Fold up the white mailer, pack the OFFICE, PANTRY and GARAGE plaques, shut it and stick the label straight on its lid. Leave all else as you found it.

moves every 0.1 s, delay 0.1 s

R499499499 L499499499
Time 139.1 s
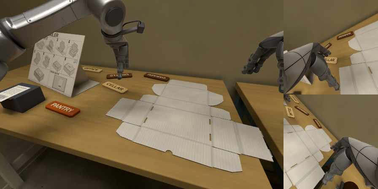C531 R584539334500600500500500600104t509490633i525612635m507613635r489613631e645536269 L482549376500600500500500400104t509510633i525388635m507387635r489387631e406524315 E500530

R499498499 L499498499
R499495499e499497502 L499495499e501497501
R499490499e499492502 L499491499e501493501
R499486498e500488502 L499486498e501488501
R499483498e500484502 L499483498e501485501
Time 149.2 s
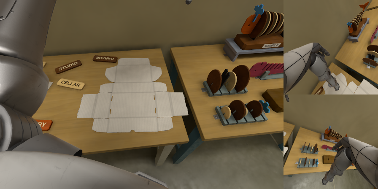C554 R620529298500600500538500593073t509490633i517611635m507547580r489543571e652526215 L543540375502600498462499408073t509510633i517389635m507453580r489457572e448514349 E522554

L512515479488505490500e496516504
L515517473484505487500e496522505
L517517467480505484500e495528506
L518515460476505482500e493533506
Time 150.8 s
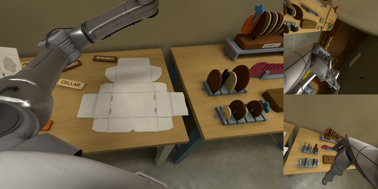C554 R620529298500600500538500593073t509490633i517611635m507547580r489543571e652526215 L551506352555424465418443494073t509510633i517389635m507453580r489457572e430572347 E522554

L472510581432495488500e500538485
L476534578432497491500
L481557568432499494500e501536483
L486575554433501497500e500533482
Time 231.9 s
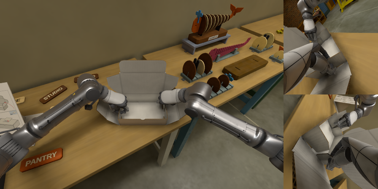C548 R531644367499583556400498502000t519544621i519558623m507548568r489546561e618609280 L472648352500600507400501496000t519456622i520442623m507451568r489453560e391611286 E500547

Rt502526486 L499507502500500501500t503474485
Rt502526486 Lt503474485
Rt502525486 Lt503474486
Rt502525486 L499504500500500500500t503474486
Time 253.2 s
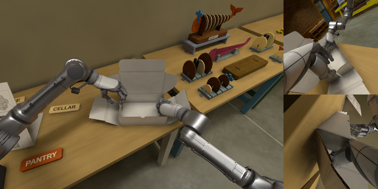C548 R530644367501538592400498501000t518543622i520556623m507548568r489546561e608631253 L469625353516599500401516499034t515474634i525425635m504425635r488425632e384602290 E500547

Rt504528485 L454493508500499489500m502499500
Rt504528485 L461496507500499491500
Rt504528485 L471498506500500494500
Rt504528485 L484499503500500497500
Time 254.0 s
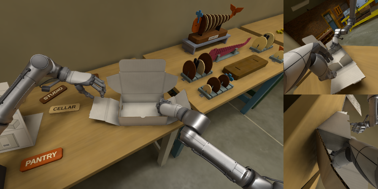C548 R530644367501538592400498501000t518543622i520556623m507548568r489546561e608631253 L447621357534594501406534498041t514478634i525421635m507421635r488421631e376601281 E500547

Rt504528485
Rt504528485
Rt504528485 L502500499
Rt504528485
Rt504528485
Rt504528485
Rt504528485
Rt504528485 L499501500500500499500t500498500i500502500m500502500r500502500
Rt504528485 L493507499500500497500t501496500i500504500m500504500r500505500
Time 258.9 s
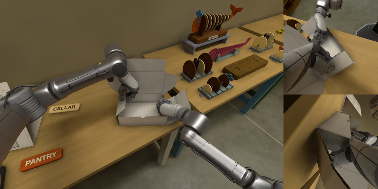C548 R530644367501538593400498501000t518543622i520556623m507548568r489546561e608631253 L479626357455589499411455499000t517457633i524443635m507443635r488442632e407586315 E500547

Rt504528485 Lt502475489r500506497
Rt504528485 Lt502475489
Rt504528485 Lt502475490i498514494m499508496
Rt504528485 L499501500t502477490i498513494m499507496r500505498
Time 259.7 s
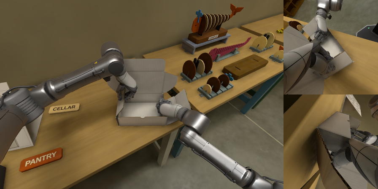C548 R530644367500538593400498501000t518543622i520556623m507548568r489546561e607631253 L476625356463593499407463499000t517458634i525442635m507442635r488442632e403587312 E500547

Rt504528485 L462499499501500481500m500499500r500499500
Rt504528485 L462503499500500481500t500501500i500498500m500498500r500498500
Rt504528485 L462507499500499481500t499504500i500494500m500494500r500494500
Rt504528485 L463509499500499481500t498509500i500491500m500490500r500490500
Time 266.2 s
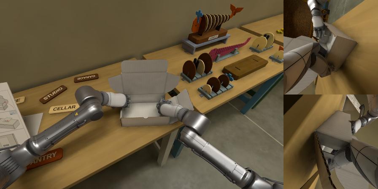C548 R531644367501537593400498502000t518542623i520556624m507548568r489546561e607631252 L474646363502582557400503498004t518457631i524438632m506437632r488433632e390619275 E500547

Rt504529483 L500500500510500502500t500471486i498516494m500508497r500504500
Rt504529484 L500500500509500501500t500470486i498517494m499510496r500504500
Rt504529483 L500501500508500501500t500470485i498517493m499511495
Rt504529483 L499501500508500501500t500469485r500508497
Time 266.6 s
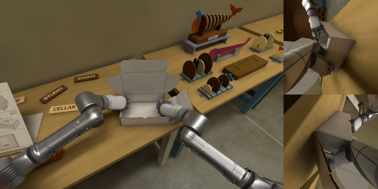C548 R531644367501537593400498502000t518542623i520556624m507548568r489546561e607631252 L474645364500574567400501498004t517457632i524438633m506437634r488437632e391622270 E500547

Rt504529484 L499501500507500501500t499471486i498516494
Rt504529484 L499501500506500501500t498472487i497514495m500510495r501506498
Rt504529484 L499501500506500501500t498474488i497512495m500509495r501504498
Rt504529484 L498501500506500500500t497476489i498511495m500508495
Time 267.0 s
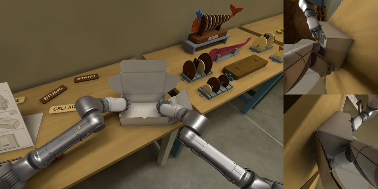C548 R531644367501537593400498502000t518542623i520556623m507548568r489546561e607631252 L473645364499568573400500498004t517458632i524439633m507438634r489438632e391625267 E500547

Rt504529484 L498501500505500500500t496477490i499510496
Rt504529484 L499501500504500500500t496478491
Rt504529484 L499501500503500500500t496478491i498510497
Rt504529484 Lt495477490
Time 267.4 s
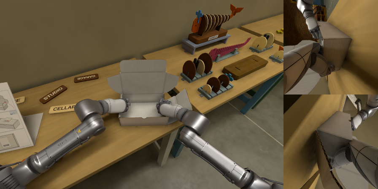C548 R531644367502537593400498502000t518542623i520556623m507548568r489546561e607631253 L473646364499564577400500498004t517459632i525439633m507438633r489438632e392626264 E500547

Rt504529483 Lt495476490i498511496m499510495
Rt504529483 Lt495477490
Rt504529483 Lt494477490
Rt504529483 L500502500504500500500t493480492i499509497
Rt504529483 L500505499510500500500t493483494i499508498m499509495
Rt504529483 L500507499512499501500t493484494i500506498r500503499
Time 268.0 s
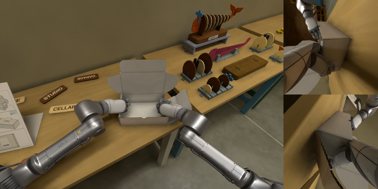C548 R530644367502537593400499502000t518542623i520556623m507548568r489546561e607631252 L473646364499562578400500498004t517459633i524439633m507439634r489438631e392627262 E500547

R500504499t504529483 L499509499512499501500t494484494
Rt504529483 L499510499510500500500t494484494i500504499m500508496r500502499
Rt504529483 L499511499509500500500t502482493i498506498m500503499r500503499
Rt504529483 L499512499510500501500t502482494i498506498
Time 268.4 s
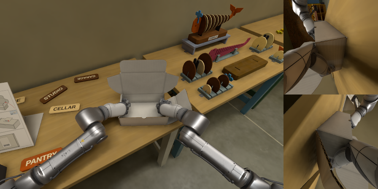C547 R530645367502537593400498503000t518542623i520556623m507548568r489546561e606632253 L473646364498551586400500498005t517460633i525439634m507439633r489439631e395631256 E500547

Rt504529483 L498513499511501501500t502482494
Rt504529483 L499514499512501500500t501482494
Rt504529483 L499515500513501500500t501482494
Rt505529483 L498515501513502500500t501482494m500503499
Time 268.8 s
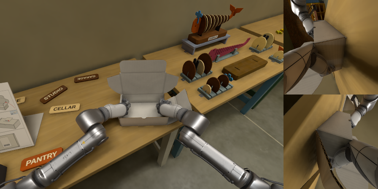C547 R530645368502537593400498503000t518542623i520556623m507548568r489546561e606632253 L473646364497549587400500496005t517460633i524439634m507439634r489439631e396633255 E500547

Rt505529483 Lt501483494
Rt505529483 L498516501t502482493
Rt505529483i505478483 Lt502482493
Rt505529483 Lt502482493
Rt505529483 Lt502482494
Rt504529483 Lt502482494
Rt504529483 Lt502482494
Rt504529484 L498514501510501502500t502482494
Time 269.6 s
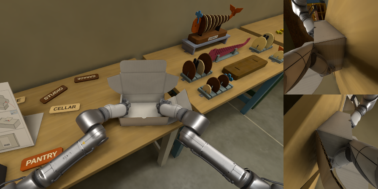C547 R531644368502537593400499503000t518542622i520556623m507548568r489546561e606632253 L473646364498548588400501497005t517461634i524440634m507439634r489439631e396633255 E500547

Rt504529484 L498511501504501502500t502482493
Rt504529483 L498508502502501500500t502482494
Rt505529483 L498506502501501499500t501483494
Rt505529484 L498505502501501499500t501483494
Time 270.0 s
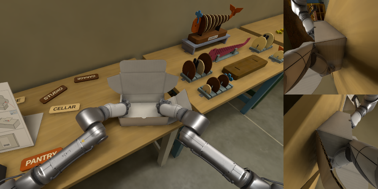C547 R530644367502537593400499503000t518542622i520556623m507548568r489546561e606632253 L473646364497552585400500497005t517460633i524439634m507439634r489439631e395631257 E500547

Rt505529484 Lt501483494
Rt505529483 Lt501483494
Rt505529483 Lt501483494
Rt505529483 Lt501483494
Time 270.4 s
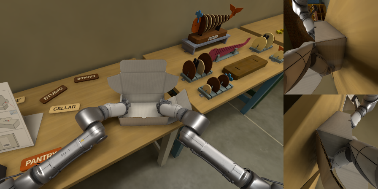C547 R530644367502537593400499503000t518542622i520556623m507548568r489546561e606632253 L473646364498552585400500498005t517460633i524439634m507438634r489439631e394631257 E500547

Rt502515493i502488493 Lt501483494
Rt500500501i500499500 Lt501483494
Rt500499500i499500500 Lt501483494
Ri498501500 Lt501484494
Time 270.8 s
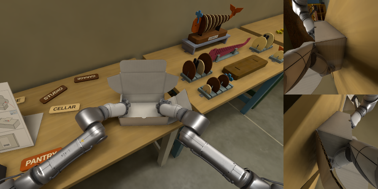C547 R530644367502537593400498502000t518541623i521557624m507548568r489546561e606632253 L473646364498552586400500498005t517460633i524439634m507438634r489439631e395631256 E500547

Rt500500499 Lt501484494
Rt500499499i500501499 Lt501484494
Rt499496499i499505499m500500501 Lt501484494
Rt499491499i498511499m500499506r500498505 Lt501484494
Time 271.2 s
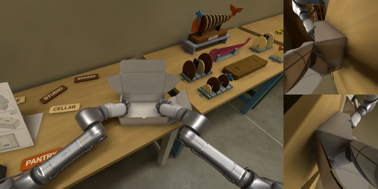C547 R530645367501537593400499502000t518539622i520558623m507548568r489546561e607631253 L473646364498552586400500498005t517460633i524439634m507438634r489439631e395631256 E500547

Rt498491500i498511500r500499506 Lt501484494
Rt499496501m499500507r500499506 Lt501484494
Ri500502501m499500506r500499506 Lt501484494
Rt500501500m500500505 Lt501484494
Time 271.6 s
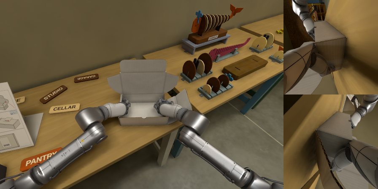C547 R530645367501537593400499502011t516531622i518570623m507547576r489545567e607631253 L473646364498552586400500498005t517460633i524439634m507438634r489439631e395631256 E500547

Lt501484494
Rm500500502 Lt501484494
Rr500500501 Lt501484494
Lt501484494
R501494498 Lt501484494
R501478496 Lt501484494
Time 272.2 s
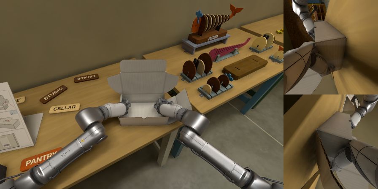C547 R530645367501537593400499502010t517532622i518570624m507547580r489544571e607631253 L473646364498552586400500498005t517460633i524439634m507438634r489439631e395631256 E500547

R501463494 Lt501484494
R500457493 Lt501484494
R499467494e506494507 L499506500500500500500t501484494
R499484497 Lt501484494
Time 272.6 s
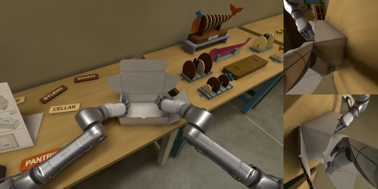C548 R531631365501535593400498502010t517532622i518570624m507547580r489544571e611628255 L473646364498552586400500498005t517460633i524439634m507438634r489439631e394631256 E500547

Lt501484494
Lt501484494
Lt501484494
Lt501484494
Lt501484494
R500500500 Lt501484494
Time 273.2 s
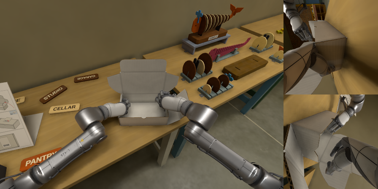C547 R530627364501535594400498501010t517532622i518570624m507547580r489544571e611628256 L473646364498552585400500498005t517460633i524439634m507438634r489439631e394631256 E500547

Lt501484494
R500500500 Lt501484494
Lt501484494
Lt501484494
Lt501484494
Rt499497503i499505504m500500504r500499501 Lt501484494
Rt497486510i500518511m499502521r500498514 Lt501484494
Rt494470512i503532511m498524544r499509539 Lt501484494
Rt494466507i505530506m499557547r498549556 Lt501484494
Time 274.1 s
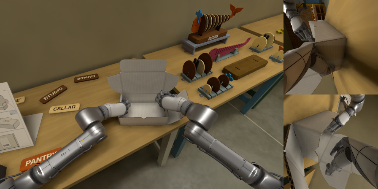C547 R531628364501535594400498501027t514523630i518584633m506547596r489541582e611628256 L473646364498552585400500498005t517460633i524439634m507438634r489439631e394631256 E500547

Rt496473500i506521500m501554529r499567541 Lt501484494
Ri504510498m502538508r501555515 Lt501484494
Rm501517500 Lt501484494
Rr501509499 Lt501484494
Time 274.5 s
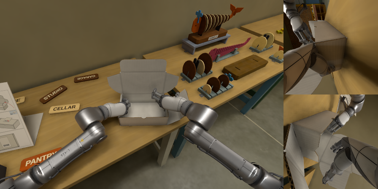C547 R531628364501535594400498501102t509491633i524611635m506608636r488608632e611628256 L473646364498552585400500498005t517460633i524439634m507438634r489439631e394631256 E500547

R500499500499500500500t500503501i501500500m500497500r500499500 Lt501484494
R504496499496499501500t501507501i501497500m500492500r500494500 Lt501484494m499504498
R509491499493498503500t502510501i500494500m500489500r500490500 Lt501484494
R516486499489497505500t502510500i500493499m500489500r500490500 Lt501484494
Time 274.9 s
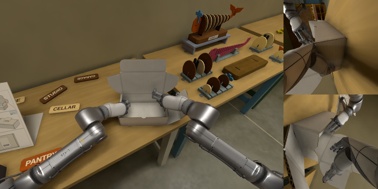C547 R532627364499538592400497501094t510496634i525606637m506606635r489607632e613626257 L473646364498552585400500498005t517460633i524439634m506438634r489439631e394631256 E500547

R521482499485495506500t501509499m500489500r500490500 Lt501484495r500504499
R522480499483494506500t501508500i500495499m500490500r500489500 Lt501484495
R522480499482494506500t501509500i500493500m500490500r500489500 Lt501484495
R522481499482495506500t502510500i500490500m500490500r500489500 Lt501484494
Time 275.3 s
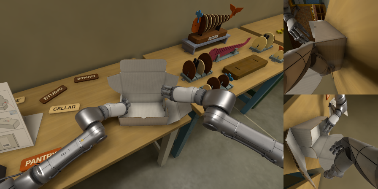C548 R539620363489557582401488495071t512507634i525598635m506592635r489593632e629608264 L473646364498552585400500498005t517460634i524439634m506438634r489439632e394631256 E500547

R522481499482495506500t502510500i500489500m500489500r500490500e532429515 Lt501484494
R522483500482495506500t502509500i500489500m500495500r500495500e525428514 Lt501484494
R523486501482495506500t500503500i500490500m500496500r500495500e517435512 Lt501484494
R524490503482495507500t500502500i500495500e509453509 Lt501484494
